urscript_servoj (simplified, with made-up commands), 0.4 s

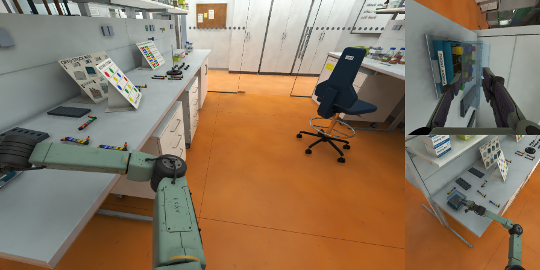R joints 14 81 -71 98 -126 46 -61, 782 475 112, 47 81 -35, 18 30 94, 42. Torso joints 606. Base. Camera 238 -31 453, 76 -30 -57, -36 -93 0
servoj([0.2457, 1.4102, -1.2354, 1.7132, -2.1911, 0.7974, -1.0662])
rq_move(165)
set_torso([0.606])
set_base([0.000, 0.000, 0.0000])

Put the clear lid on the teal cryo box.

servoj([0.2251, 1.3966, -1.2463, 1.6914, -2.2201, 0.7802, -1.0615])
rq_move(185)
